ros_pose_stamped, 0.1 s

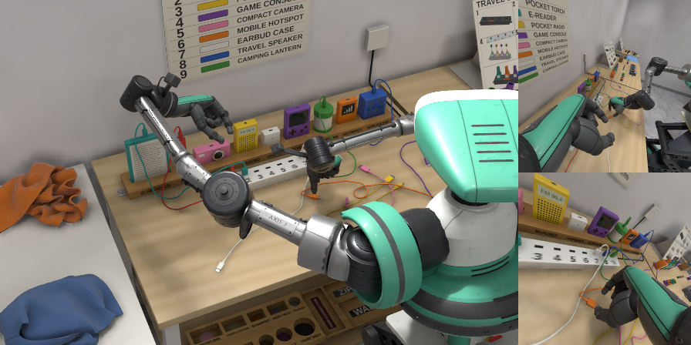R 519 71 54, 0 0 -100, 77 -63 0, 14, tips 15 27 125, 15 67 126, 7 43 75, -10 40 66, -22 39 60. L 536 314 288, -60 -43 -68, -58 82 0, 11, tips 15 -28 124, 16 -65 125, 7 -44 74, -10 -40 66, -21 -39 60. Base. Camera -653 768 1324, 67 -31 -67, -41 -91 1
right_pose: {position: {x: 0.5189, y: 0.0712, z: 0.0538}, orientation: {x: -0.904, y: -0.429, z: 0.000, w: 0.000}}
right_gripper: {position: 0.0138}
right_thumb: {thumb_x: 0.0149, thumb_y: 0.0265, thumb_z: 0.1246}
right_index: {index_x: 0.0154, index_y: 0.0672, index_z: 0.1255}
right_middle: {middle_x: 0.0065, middle_y: 0.0434, middle_z: 0.0747}
right_ring: {ring_x: -0.0102, ring_y: 0.0404, ring_z: 0.0659}
right_little: {little_x: -0.0216, little_y: 0.0391, little_z: 0.0600}
left_pose: {position: {x: 0.5360, y: 0.3141, z: 0.2883}, orientation: {x: 0.277, y: -0.873, z: 0.123, w: 0.383}}
left_gripper: {position: 0.0110}
left_thumb: {thumb_x: 0.0153, thumb_y: -0.0282, thumb_z: 0.1240}
left_index: {index_x: 0.0156, index_y: -0.0649, index_z: 0.1251}
left_middle: {middle_x: 0.0065, middle_y: -0.0436, middle_z: 0.0744}
left_ring: {ring_x: -0.0096, ring_y: -0.0402, ring_z: 0.0664}
left_little: {little_x: -0.0212, little_y: -0.0391, little_z: 0.0601}
base: {forward: 0.0000, left: 0.0000, turn_left: 0.000}

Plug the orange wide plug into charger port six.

right_pose: {position: {x: 0.5190, y: 0.0720, z: 0.0330}, orientation: {x: -0.906, y: -0.422, z: 0.000, w: 0.000}}
right_gripper: {position: 0.0137}
right_thumb: {thumb_x: 0.0148, thumb_y: 0.0266, thumb_z: 0.1247}
right_index: {index_x: 0.0148, index_y: 0.0672, index_z: 0.1256}
right_middle: {middle_x: 0.0065, middle_y: 0.0441, middle_z: 0.0742}
right_ring: {ring_x: -0.0103, ring_y: 0.0399, ring_z: 0.0663}
right_little: {little_x: -0.0214, little_y: 0.0391, little_z: 0.0601}
left_pose: {position: {x: 0.5362, y: 0.3140, z: 0.2881}, orientation: {x: 0.278, y: -0.872, z: 0.123, w: 0.383}}
left_thumb: {thumb_x: 0.0153, thumb_y: -0.0286, thumb_z: 0.1241}
left_index: {index_x: 0.0153, index_y: -0.0648, index_z: 0.1252}
left_middle: {middle_x: 0.0057, middle_y: -0.0435, middle_z: 0.0746}
left_ring: {ring_x: -0.0097, ring_y: -0.0396, ring_z: 0.0658}
left_little: {little_x: -0.0209, little_y: -0.0398, little_z: 0.0596}
